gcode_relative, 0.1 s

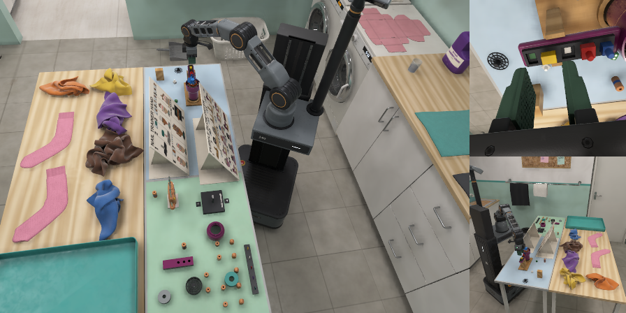R -151 -545 191, 0 -1 -100, 90 43 -1, 30. Base. Camera 1160 18 1347, -55 -11 -83, -29 95 7

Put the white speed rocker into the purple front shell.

M100 (base) -0.3 0.0 0.1
